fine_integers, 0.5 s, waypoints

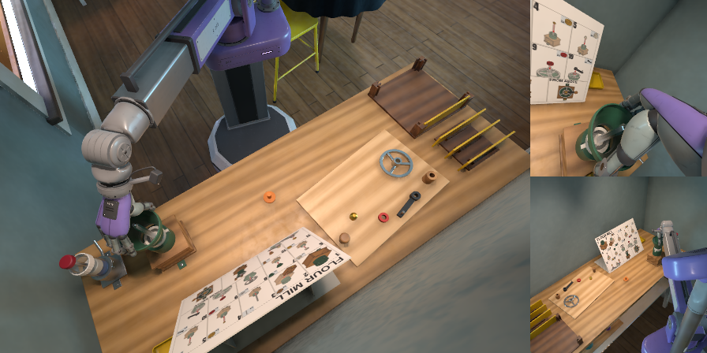R 745 -355 219, 0 0 -100, 87 -50 0, 93, tips 15 -12 121, 21 102 119, 4 103 123, -13 98 120, -28 96 101. Base. Camera 980 -52 843, -42 4 -91, 25 97 -8
74516,-35457,21864,-27159,-15764,-83,9310,1494,-1178,12137,2075,10209,11948,386,10272,12305,-1282,9846,11964,-2833,9621,10124,0,0,0

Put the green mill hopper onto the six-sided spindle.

74549,-35395,21098,-27158,-15763,-81,8425,1294,1722,12337,1974,8906,12249,486,9072,12405,-1236,9064,12103,-2832,9617,10126,0,8,5
